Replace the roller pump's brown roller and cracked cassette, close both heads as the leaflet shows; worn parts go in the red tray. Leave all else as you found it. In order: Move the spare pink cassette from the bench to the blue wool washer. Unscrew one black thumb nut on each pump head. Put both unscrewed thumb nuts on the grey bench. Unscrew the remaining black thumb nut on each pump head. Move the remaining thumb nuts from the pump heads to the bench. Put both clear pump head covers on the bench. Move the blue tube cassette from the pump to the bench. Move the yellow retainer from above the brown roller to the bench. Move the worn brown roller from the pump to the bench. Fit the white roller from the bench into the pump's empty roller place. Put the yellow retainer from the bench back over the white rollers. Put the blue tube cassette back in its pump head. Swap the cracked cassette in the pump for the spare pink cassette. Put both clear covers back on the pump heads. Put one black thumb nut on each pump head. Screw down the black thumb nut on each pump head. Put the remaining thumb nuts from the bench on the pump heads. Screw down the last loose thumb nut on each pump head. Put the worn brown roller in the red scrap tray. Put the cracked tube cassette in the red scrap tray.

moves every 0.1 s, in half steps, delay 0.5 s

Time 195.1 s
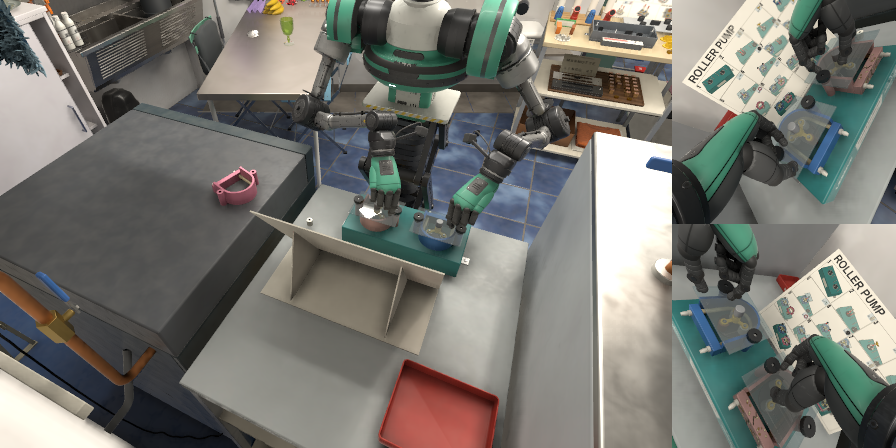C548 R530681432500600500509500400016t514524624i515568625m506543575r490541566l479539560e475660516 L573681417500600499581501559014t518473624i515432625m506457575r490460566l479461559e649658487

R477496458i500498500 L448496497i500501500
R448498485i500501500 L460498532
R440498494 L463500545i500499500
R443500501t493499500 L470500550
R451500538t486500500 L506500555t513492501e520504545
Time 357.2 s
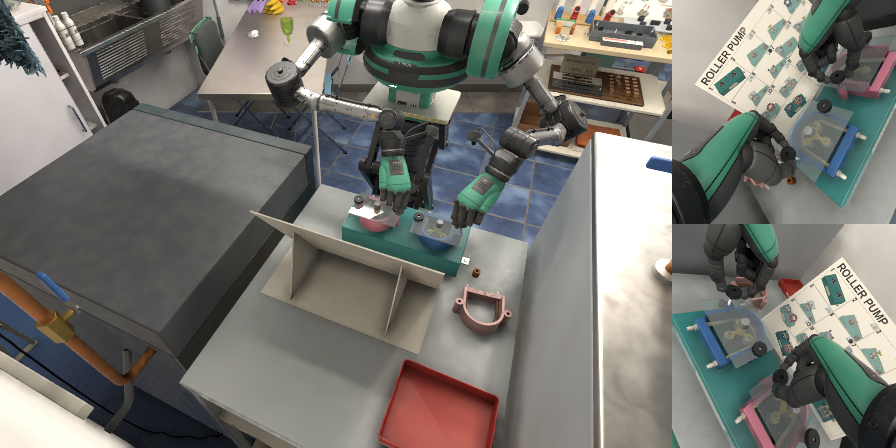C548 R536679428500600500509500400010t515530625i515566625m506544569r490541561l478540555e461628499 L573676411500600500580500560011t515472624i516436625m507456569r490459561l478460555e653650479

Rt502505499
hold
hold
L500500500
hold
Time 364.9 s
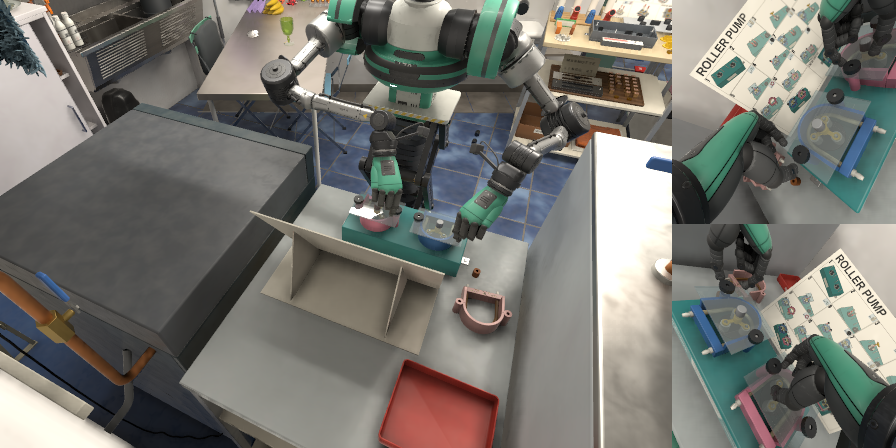C548 R531681429500600500510500400016t516526624i515570626m506544574r490540566l479539559e457628502 L576681406500600500580500560017t515476624i515432625m507457574r490459565l479461559e652649476

R531498561t520512500 L447500487i502509499
R495502555t511511499 L464500455i500502500
R464502518t501502499 L502500454
R447500496t496499500 L526500457
R439500500e460488527 L528498449i500499500
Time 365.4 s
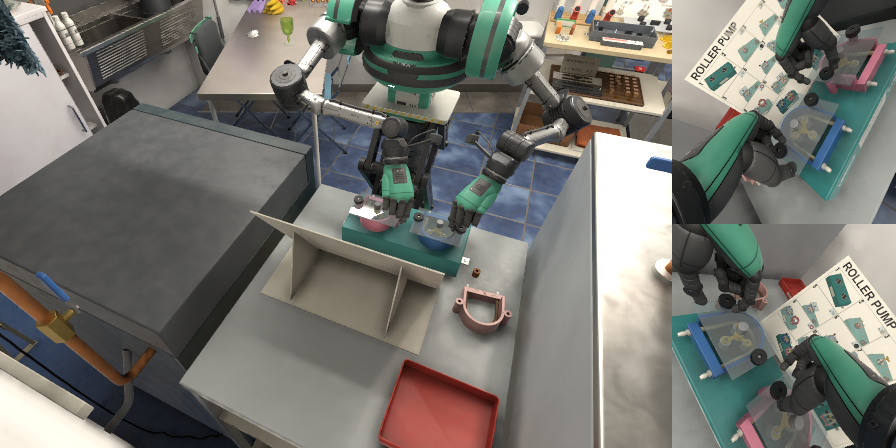C548 R539681424500600501509501400028t502513624i515568625m506543574r490540566l479539559e465628496 L573681417500600499580500560017t515475625i515429626m507457574r490459565l479461559e657648484

R446502507i499493499 L519498453497500501500t490494499
R474502508i500489499 L505500473t491489498
Lt498495499
Ri500499500 Lt501499500
Lt502501500
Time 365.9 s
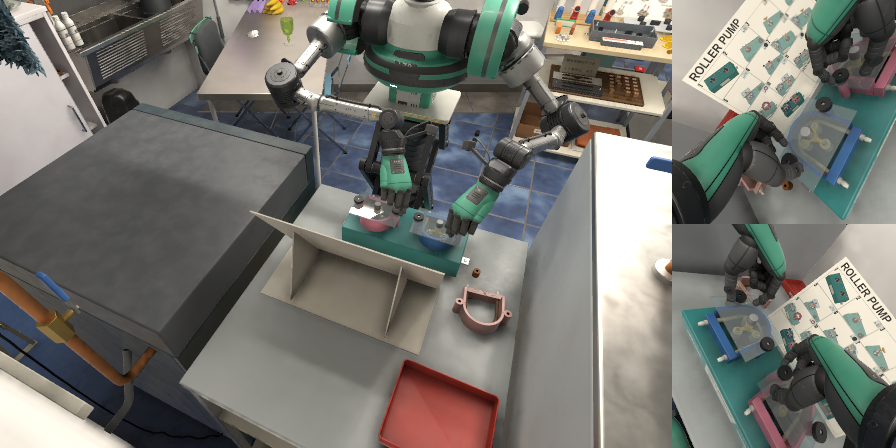C548 R535680431500600500510499401019t516526624i516577626m506544574r490540566l479539559e460629500 L572681408500600501580500560023t523483626i515432625m507457574r490459565l479461559e653649477

Ri500501500
hold
L499500502
hold
hold
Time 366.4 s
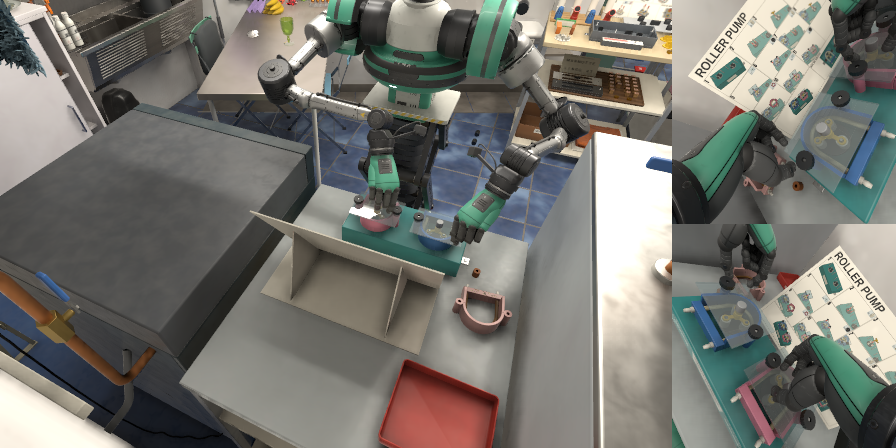C548 R530681433500600500509500400015t515525624i515567625m506544574r490540566l479539559e455628504 L572681403500600500580500559014t514474624i515432625m507457574r490459565l479461559e651649474

R501500494 L507498504
R503500460 L532498524
R509498431 L553498544e543486557
R528498454 L528500547e529494545
R545500495 L484502542
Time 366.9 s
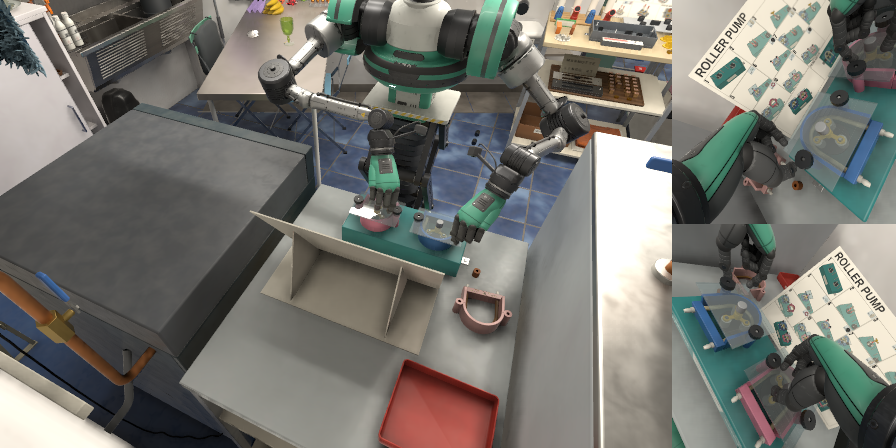C548 R530681432500600500509500400015t515525624i515568625m506544574r490540566l479539559e455628504 L573681403500600499580501559015t515475624i515432625m507457574r490459565l479461559e652649475

R555500505 L466500545
R557500507t510503501 L463502553i501505499
R543500540t518507501e510504495 L457500516i502510499
R521498569t521515501 L449500472
R481502542t507507499 L481500451i500501500
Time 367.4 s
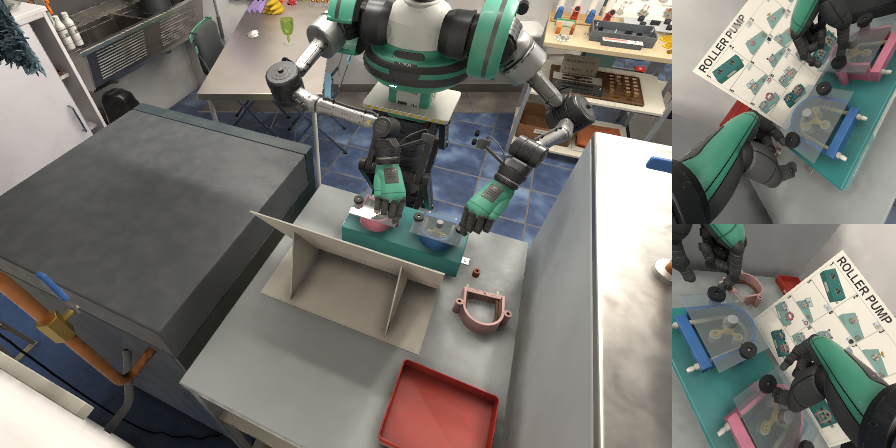C548 R533681423499600501509501400017t509523624i515568625m506544574r490540566l479539559e461627499 L579681411500600498580501560016t515475624i514430625m507457574r490459565l479461559e658647483

R456502504t499501500 L515500455
R442500495t496498500 L527498456
R438500498t496498500 L529498452
R459502468i499491499 L543500484t492492499i500499500
R493502435i500490499e524490475 L553500528t496492499
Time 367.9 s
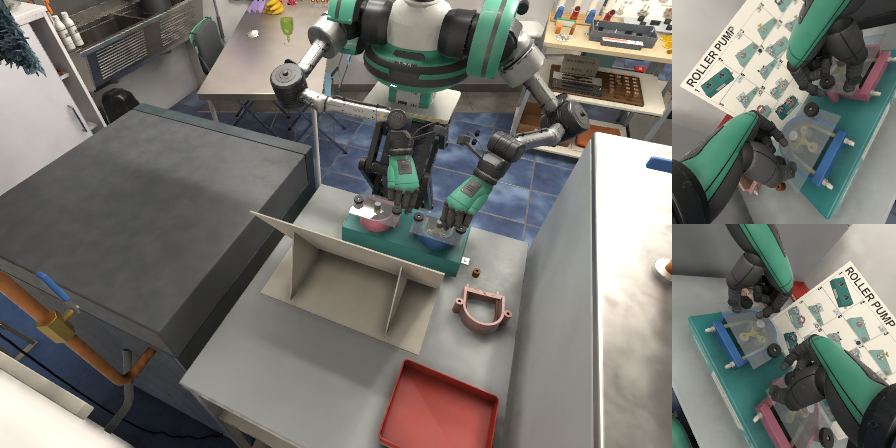C548 R542680433500600500510500400014t519526624i515568625m506544574r490540566l479539559e464629497 L568681414500600499580501559015t515475624i516433625m507457574r490459565l479461559e653650479

R525500455i500498500 L526500546t500498500
R547498496 L488500542t501500500
R556500508 L470500545
R559500508t509501501 L466502552t501501500i502506499
R545498541t518504502 L455502517i502510499
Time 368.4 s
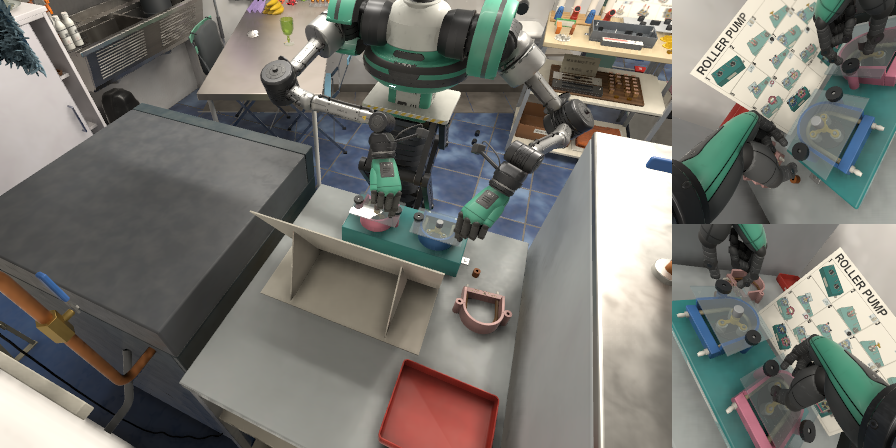C548 R530681427500600500509500400016t515525624i515569625m506544574r490540566l479539559e457628502 L577681407500600500580500560016t514475624i515432625m507457574r490459565l479461559e655647477

R526498572t525510502 L449498472i500505500e452522448
R485502545t512509500 L482498452i499501500
R457502505t500502500 L517500457
R444500496t495499500e465488523 L528500454i500499500
R438502498i498500500e464486525 L527498451t493498500
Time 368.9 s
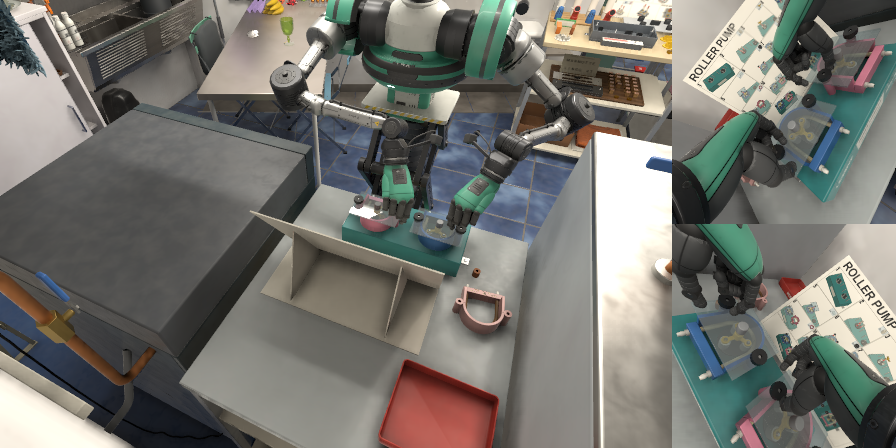C548 R539681424500600501509501400025t500515623i515568625m506544574r490540566l479539559e465628496 L572681418500600499580500560016t515474624i515430625m507457574r490459565l479461559e658647484

R455504470i498491499 L539500482t491492499
R490500443i500490498 L547500526t496493499
R525496459i500497499 L524500545t500498500
R549498497i500501500 L488500542t502500500
R557500507 L471500543t502501500
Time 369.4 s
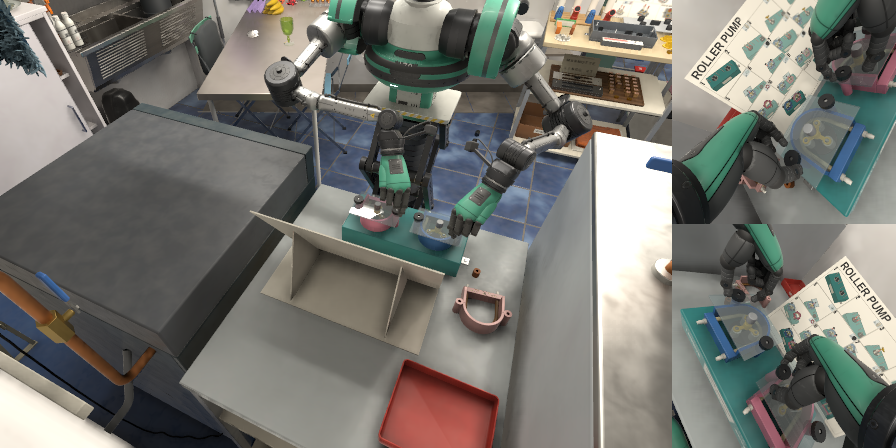C548 R534680431500600499510499401019t517526625i516577627m506544574r490540566l479539559e459628500 L573681407500600500580500560022t519482625i515432625m507457574r490459565l479461559e653648476

R557500507i500501500 L466500547
R540500531t513509500e511502493 L459500517i501508499
R510500553t509512498 L455500477
R476500535t502504499 L483500459i500501500
R455500505t499500500 L515498460
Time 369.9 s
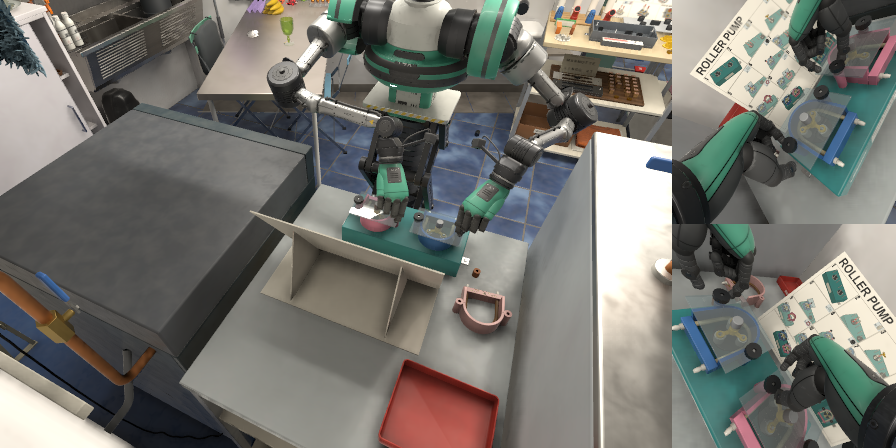C548 R535681424499600501509501400019t506521624i515568625m506543574r490540566l479539559e462627498 L576681412499600499580501560017t515474624i514426626m507457574r490459565l479461559e658646482

R445500497t497498500 L529498457
R441500497 L533498454t494498500
R464502471t499499500i499492499 L542498481t491494499
R494500445i500493499 L546500521t495493499
R526498462i500498500 L520500540t500498500
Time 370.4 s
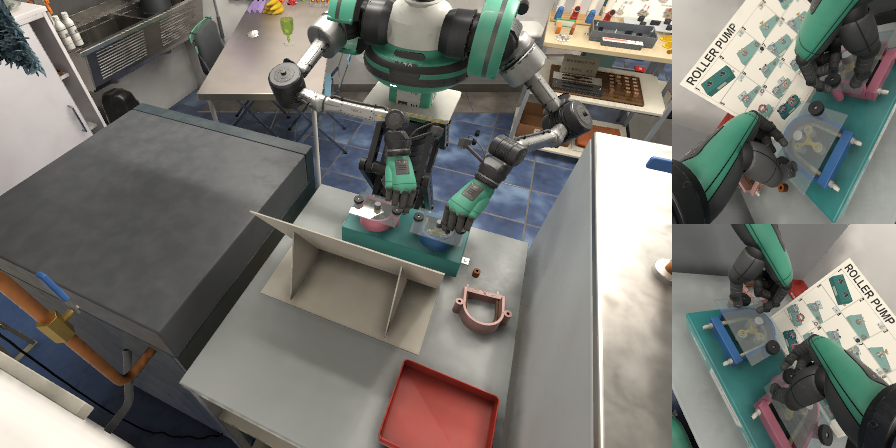C548 R539681431500600500510500400013t518527624i516568625m506544574r490540566l479539559e462628498 L569681412500600500580500559015t518475624i515432625m507457574r490459565l479461559e654648477

R546498498e529498475 L485500540t501500500
R554498507i500501500 L469500544
R559498508t509501501 L464500551
R543498533t516506501 L460500520i501508499
R524498557t521511501 L458500477
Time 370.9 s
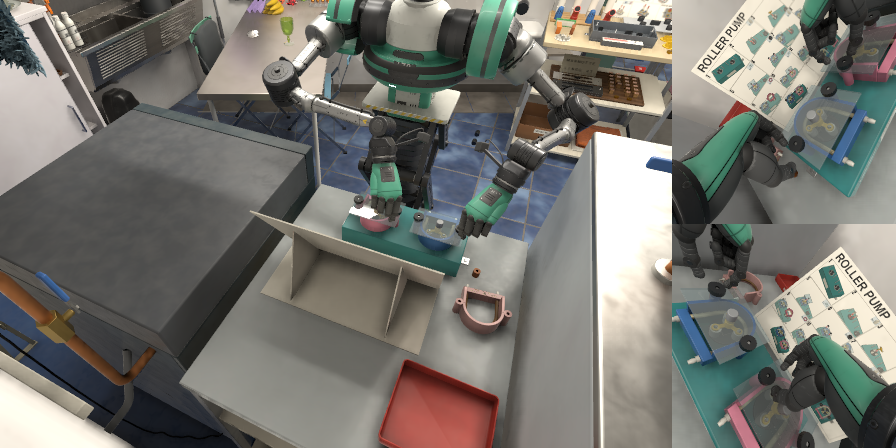C548 R531681424500600500509500400015t515525624i515568625m506543574r490540566l479539559e459627500 L579681409500600499580501560015t514474624i515432625m507457574r490459565l479461559e658645480

R483502536t508506500 L487500457i500501500
R457502502t499501500 L516498458i500499500
R443500493t496499500e465488523 L529498457
R437500499e463486527 L526498450
R449502504t498499500i498495500 L514498462t491494499
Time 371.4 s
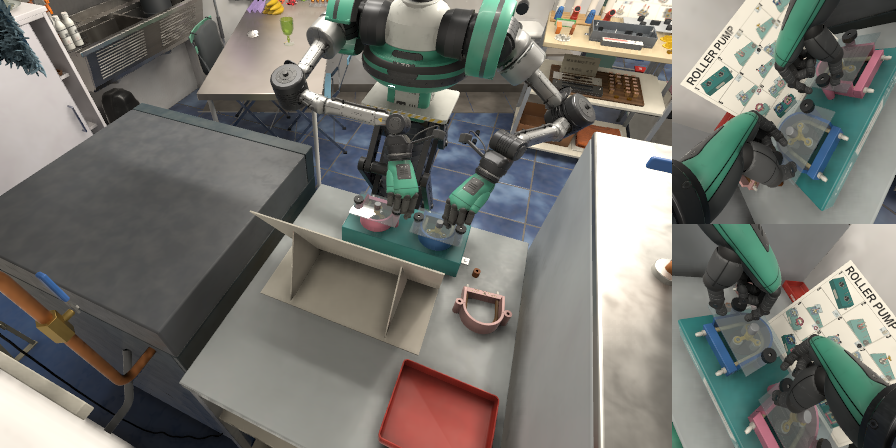C548 R541681429500600500510500400017t515523625i515568625m506544574r490540566l479539559e465628496 L570681416500600499580501560015t515474624i515432625m507457574r490459565l479461559e657646481

Ri499492499
Ri500498500 L500500500t500499500
hold
hold
hold
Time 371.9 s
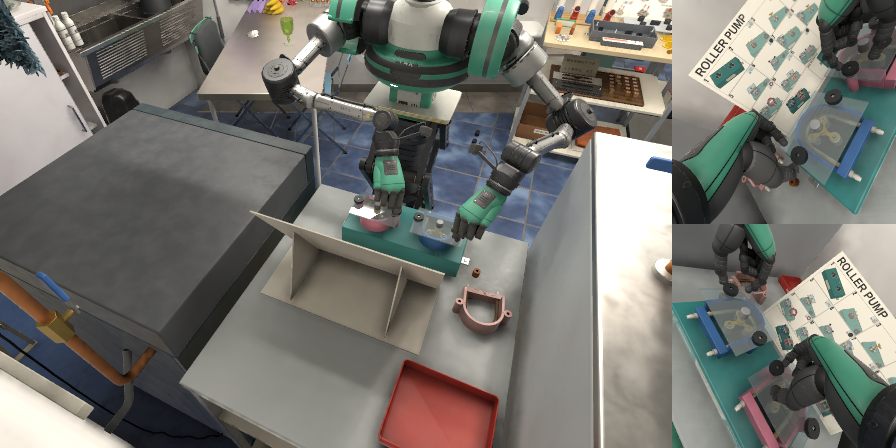C548 R531681431500600500510500400017t516525624i515572626m506544574r490540566l479539559e457627502 L574681405500600500580501560017t516476625i515432625m507457574r490459565l479461559e655646475

hold
R498500499
hold
hold
hold
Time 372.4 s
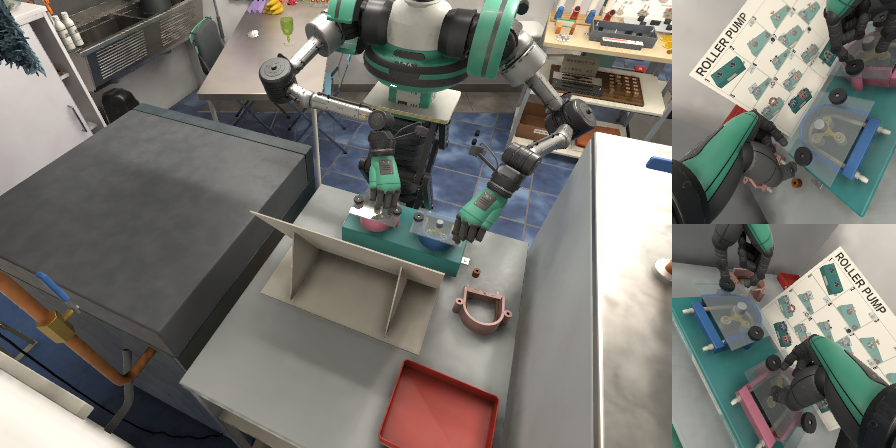C548 R530681432500600500509500400016t515525625i515568625m506543574r490540566l479539559e456627503 L574681404500600499580501559015t515475624i515432625m507457574r490459565l479461559e654646475

R501472503t500495500i500505500 L504476498500496500500t500498500i500502500
R499444509t500491500i500509500 L510458495500490500500t501496499i501504499m500499498r500500499l500500498
R496432526 L519472488500478500500t500499500i500501500m499499500r500500501l501500500
R495436544 L529504483500468500500t500497499i500503499m500500499r500500499l500500499
R493450542 L533538480500464500500t500500501i499500500m500500501r500500501l500500501
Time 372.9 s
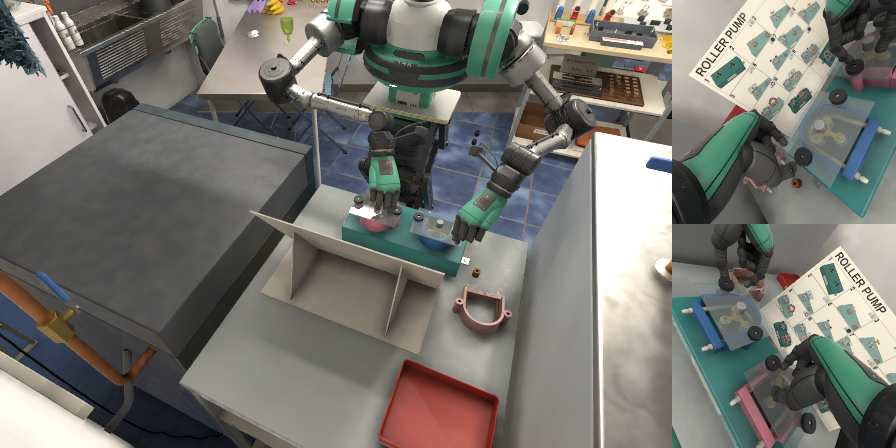C548 R530681431500600500509500400016t515525625i515568625m506543574r490540566l479539559e456627503 L574681404500600499580501559015t515475624i515432625m507457574r490459565l479461559e654646475

R496466530 L534560479500464500500t500498500i500502500m500500499r500500499l500500499
R498484515 L531580479500466500500t500498500m500500498r500500498l501499498
L529588480500470500500t500502500i500499501m500500501r500500501l501500501
L521574485500476500500
L514550492498484499500l500500502
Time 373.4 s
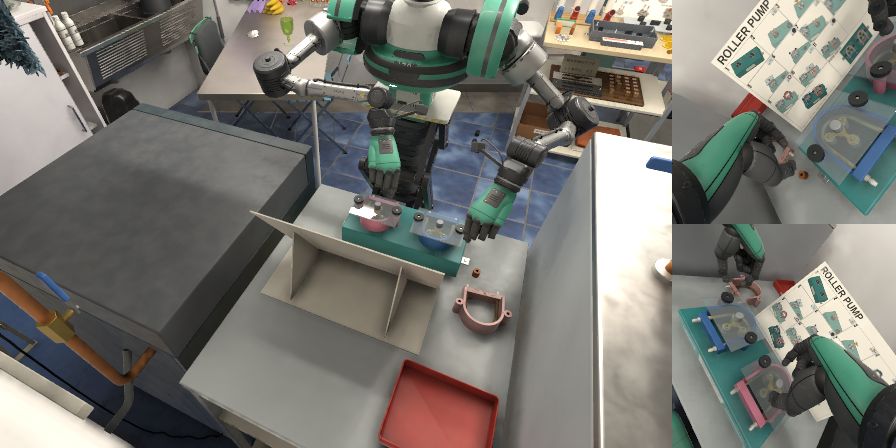C548 R529667438500600500509500400029t515517625i515577626m506544574r490540566l479539559e453623504 L578678401500600499568501573011t515472624i515435625m506457573r490459565l479461559e655645475

L507524497498492499500
hold
hold
hold
hold
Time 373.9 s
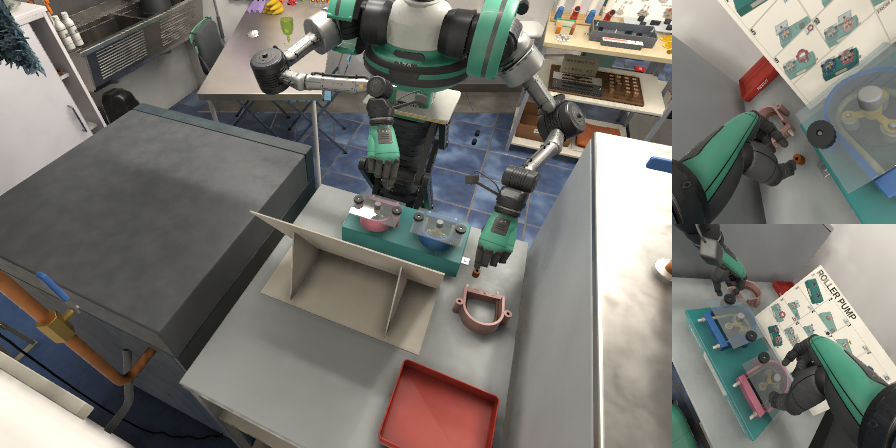C548 R529664440500600500509500400029t515516625i515577626m506544574r490540566l479539559e451621506 L585697396499600500547500588012t515473624i515434626m507457573r490459566l479461560e653652481

hold
L498500499
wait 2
L500498500
hold
L500502500
L502520501
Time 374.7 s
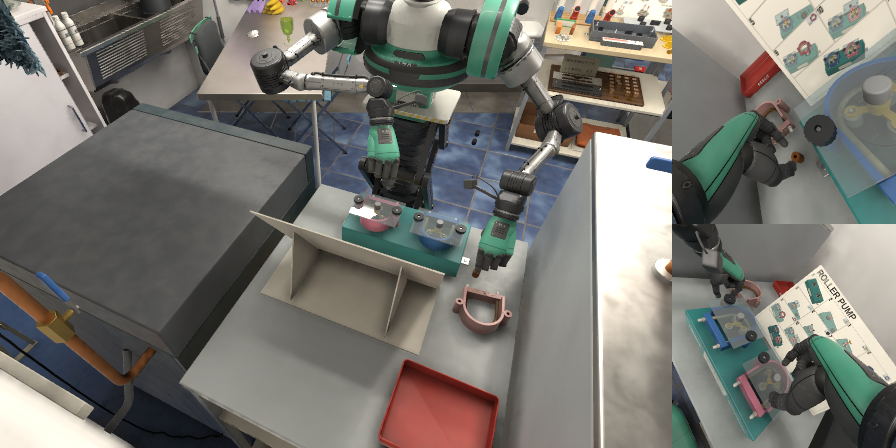C548 R529664440500600500509500400029t515516625i515577626m506544574r490540566l479539559e451621505 L586699396500600500545500589013t515473624i515433626m507457574r490459566l479461560e652653482

L503538499
L503542499
L501534498
L502520501
hold
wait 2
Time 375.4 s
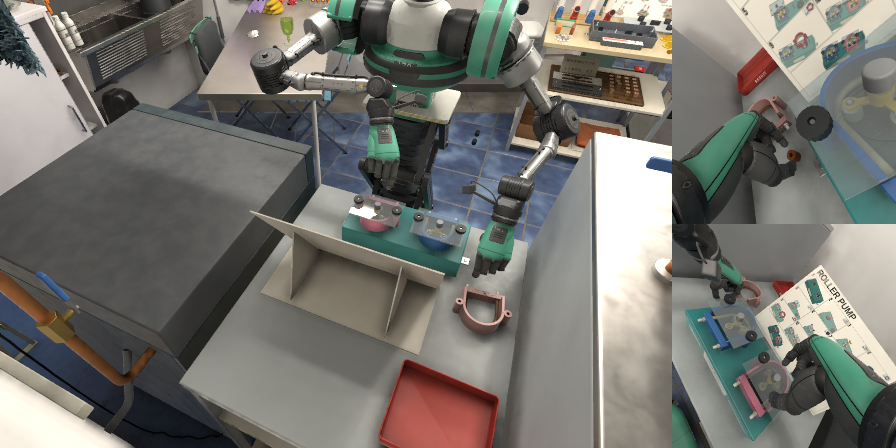C548 R529664440500600500509500400029t515516625i515577626m506544574r490540566l479539559e451621505 L586703396500600500545500589013t515473624i515433626m507457574r490459566l479461560e651654483

Lt500495500i500506500
hold
Lt500495500i500507499
Lt500496500i501507500
Lt500500499i500502500
Lt501496498i501506498m500500499r500500498l500500499
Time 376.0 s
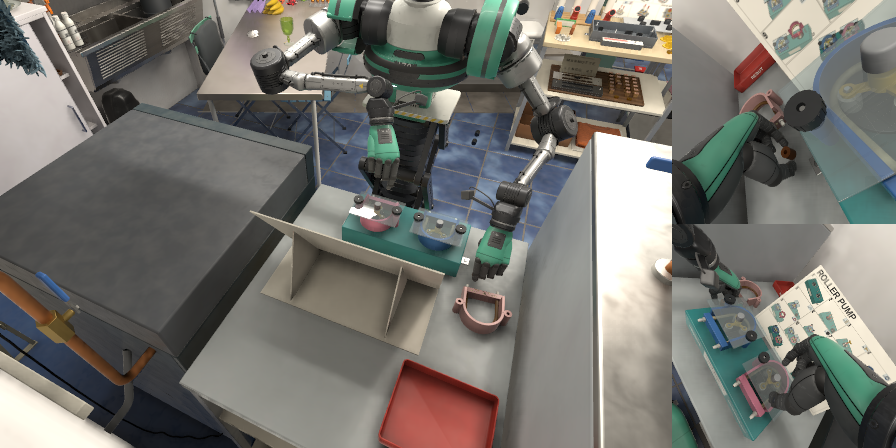C548 R529664440500600500509500400029t515516625i515577626m506544574r490540566l479539559e451621506 L586708396500600500545500589013t515473624i515433626m507457574r490459566l479461560e650655484

L500494500t501495498m500500497r500500497l500500497
L499484502t501493499i501506498
L504466505t500493499m500500497r500500497l501500497
L516448512m500500497r500500497
L532432520500498500500t500494499m500500497l500499498
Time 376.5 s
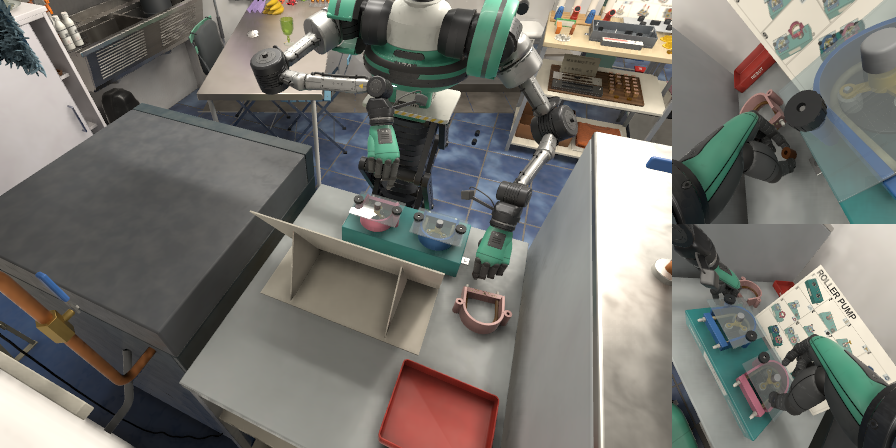C548 R529664440500600500509500400029t515516625i515577626m506544574r490540566l479539559e451621506 L586707396500600500545500589006t515469625i515440627m507457574r490459566l479461560e650655484

L546422528
L552418534500496500500m500500498r500499498l500499498e542466535
Re499492497 L554416535e534474540
L552418534
L551422531503498499500
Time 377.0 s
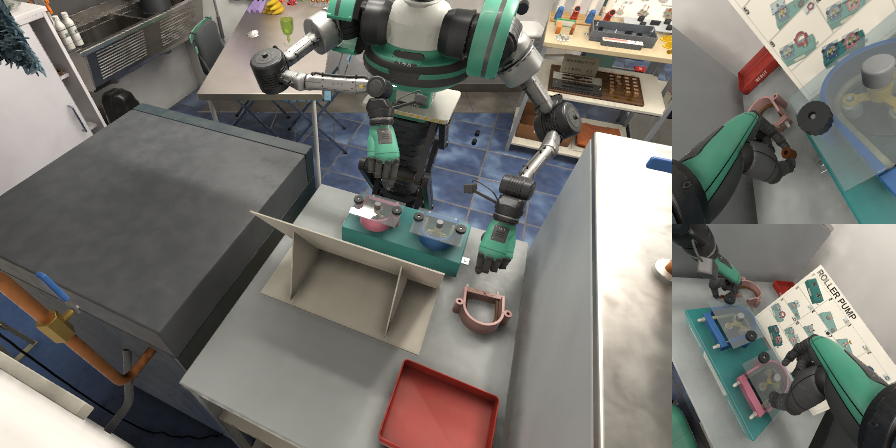C548 R529664440500600500509500400029t515516625i515577626m506544574r490540566l479539559e451621505 L588701397500600499545501589005t515468624i516441626m507456570r490459562l479461556e653653484

L543434526
L532452520503498499500
L519472511
L509488505
hold
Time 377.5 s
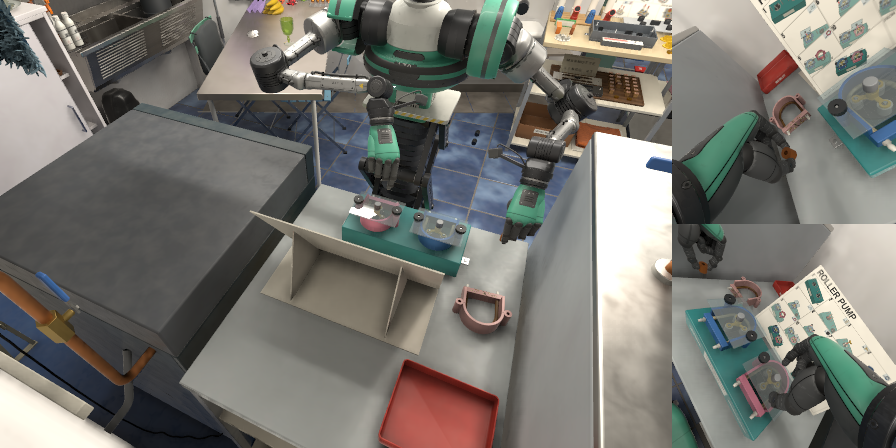C548 R529664440500600500509500400029t515516625i515577626m506544574r490540566l479539559e451620505 L601680405499600498542502591005t515468624i516441626m507456567r490459559l479459554e663645494

hold
hold
Le489516503
L503500499e466546503
Le445568502
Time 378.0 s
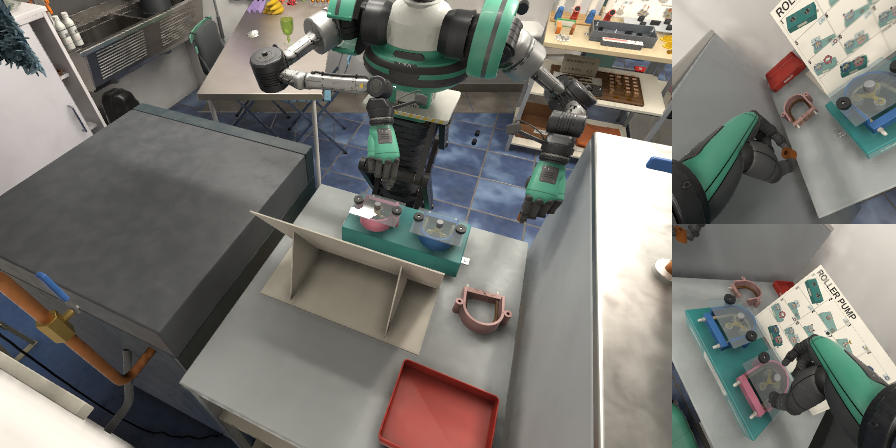C548 R529664440500600500509500400029t515516625i515577626m506544574r490540566l479539559e451620505 L608669409499600500541501591005t515468624i516441626m507456567r490459559l479459554e664644498

Le433574499
Le425570496
Le420564493
L502500501e415558490
Le411552488
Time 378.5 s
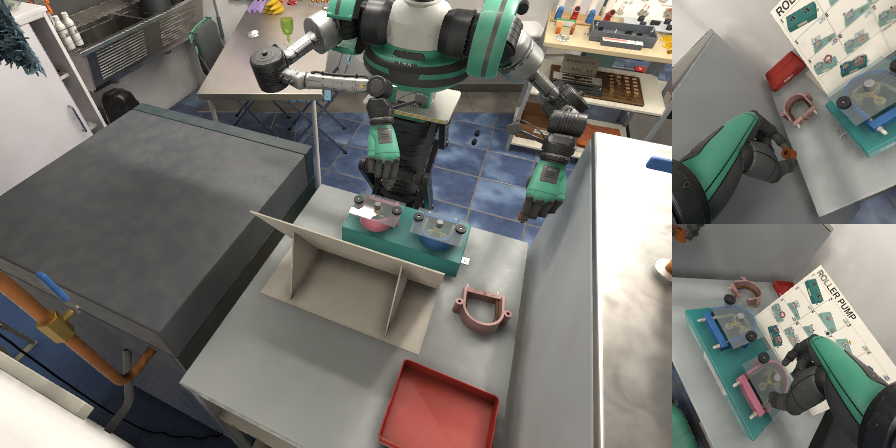C548 R529664440500600500509500400029t515516625i515577626m506544574r490540566l479539559e451620505 L609669409500600500541500591005t515468624i516441626m507456567r490459559l479459554e661648499

Le408544486
Le418532485
hold
hold
hold
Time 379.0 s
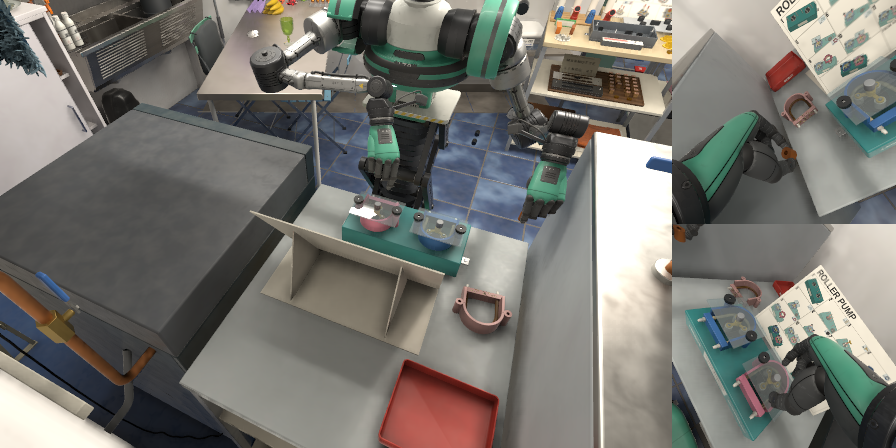C548 R529664440500600500509500400029t515516625i515577626m506544574r490540566l479539559e451620505 L609669409499600500541501591005t515468624i516441626m507456567r490459559l479459554e641666497

hold
B499501496
B497503487
B494506476
B492509467
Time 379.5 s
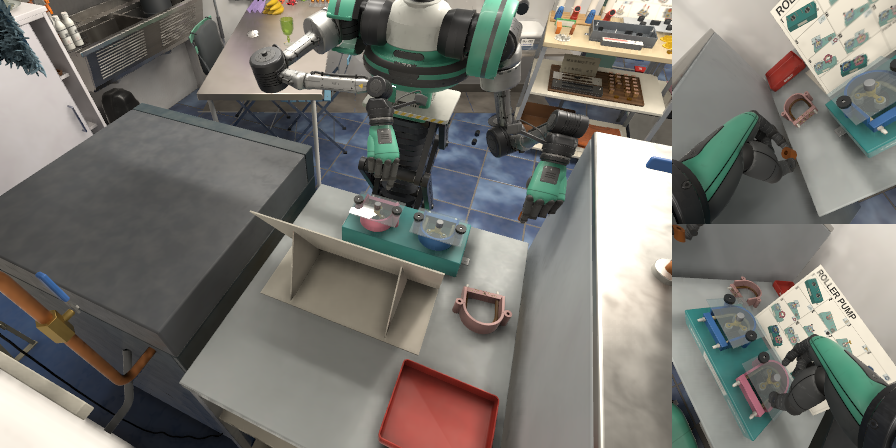C548 R529664440500600500509500400029t515516625i515577626m506544574r490540566l479539559e451620505 L608669409499600500541500591005t515468624i516441626m507456567r490459559l479459554e626673495

B490511458
L502500501500498500500 B488513448
L500500500 B487516440
B485518433
B484519428
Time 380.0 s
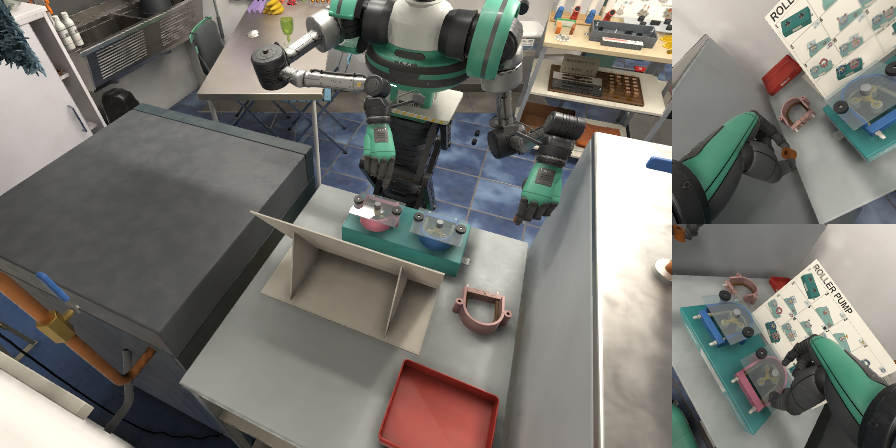C548 R526664442500600500504500400029t515516625i515577626m506544574r490540566l479539559e451620510 L604669407500600500546500589005t515468624i516441626m507456567r490459559l479459554e626673493

B483520423
B482522419
B482522417
B482522417
B482522418
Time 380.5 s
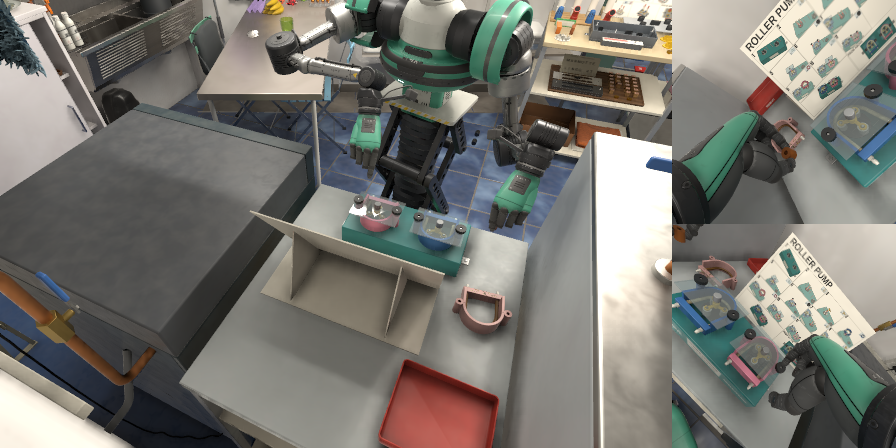C548 R518664453500600500483500401029t515516625i515577626m506544574r490540566l479539559e458620533 L587669402500600500563500578005t515468624i516441626m507456567r490459559l479459554e626673482

B482522420
B483520423
B484519428
B485517434
B486516440
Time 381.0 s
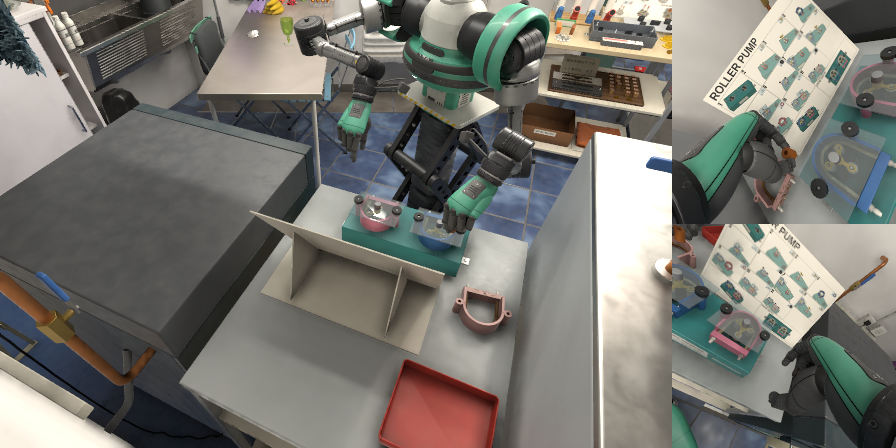C548 R510664470500600500455500411029t515516625i515577626m506544574r490540566l479539559e476620564 L561669402500600500583500556005t515468624i516441626m507456567r490459559l479459554e622673466

B488513448
B491511458
B493508468
B494506477
B497503487
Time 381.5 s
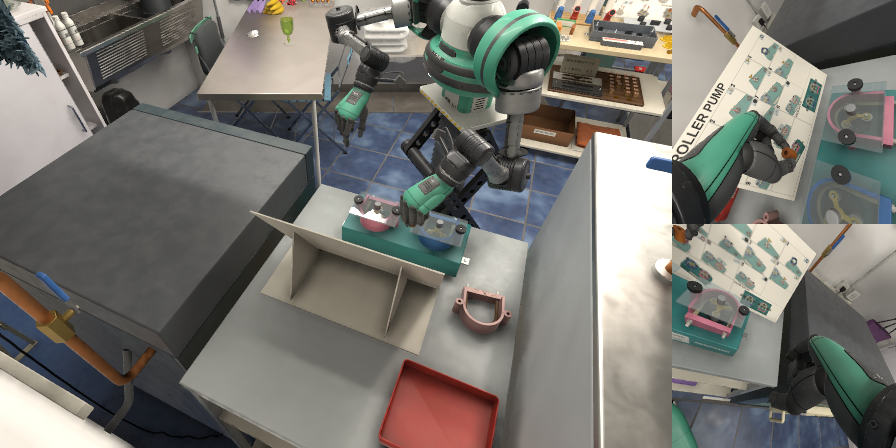C548 R508664487500600500433500426029t515516625i515577626m506544574r490540566l479539559e500620587 L539669407500600500595500532005t515468624i516441626m507456567r490459559l479459554e614673453

hold
hold
hold
L524498480499494502500
L551496458498488503500
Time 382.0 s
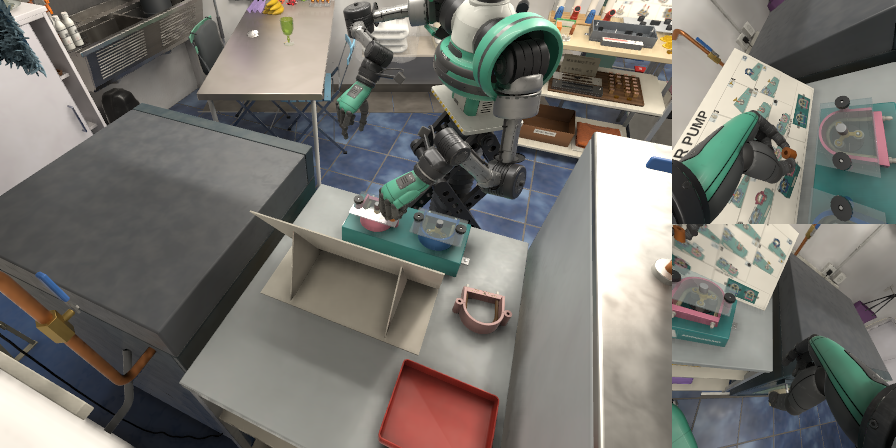C548 R508664495500600500424500435029t515516625i515577626m506544574r490540566l479539559e516620596 L529669412500600500598500520005t515468624i516441626m507456567r490459559l479459554e609673447

L570494442499482506500
L579494436499480506500
L582494431497478505500
L580494429497478505500
L578498426497476505500
